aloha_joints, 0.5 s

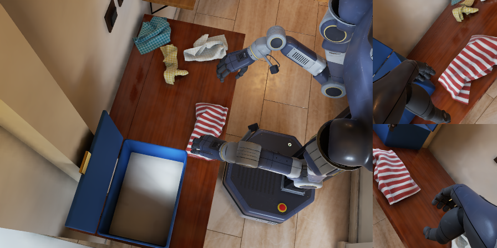R joints 17 -18 -12 130 22 -74 -34, 361 -139 109, 14 7 -99, 87 46 16, 49, tips 15 15 124, 21 79 125, 4 79 125, -13 79 122, -28 82 110. L joints 39 -6 -32 129 13 -90 -25, 374 177 118, 0 0 -100, -94 35 0, 88, tips 15 4 125, 21 -99 125, 4 -98 126, -13 -99 121, -28 -99 105. Torso joints 619. Base. Camera 402 538 1233, 7 -37 -93, -97 -23 2
[0.681, -0.102, -0.553, 2.246, 0.235, -1.579, -0.428, 0.92, 0.015, 0.004, 0.125, 0.021, -0.099, 0.125, 0.004, -0.098, 0.126, -0.013, -0.099, 0.121, -0.028, -0.099, 0.105, 0.304, -0.310, -0.202, 2.277, 0.381, -1.299, -0.590, 0.51, 0.015, 0.015, 0.124, 0.021, 0.079, 0.125, 0.004, 0.079, 0.125, -0.013, 0.079, 0.122, -0.028, 0.082, 0.110, 0.619, 0.000, 0.000, 0.000]

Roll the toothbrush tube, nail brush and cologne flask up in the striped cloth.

[0.680, -0.100, -0.553, 2.244, 0.235, -1.578, -0.427, 0.92, 0.015, 0.005, 0.124, 0.021, -0.099, 0.125, 0.004, -0.099, 0.125, -0.013, -0.098, 0.122, -0.028, -0.099, 0.106, 0.246, -0.830, -0.412, 2.334, 0.127, -0.643, -0.521, 0.52, 0.015, 0.015, 0.124, 0.021, 0.079, 0.125, 0.004, 0.079, 0.125, -0.012, 0.079, 0.122, -0.028, 0.082, 0.110, 0.619, 0.000, 0.000, 0.000]
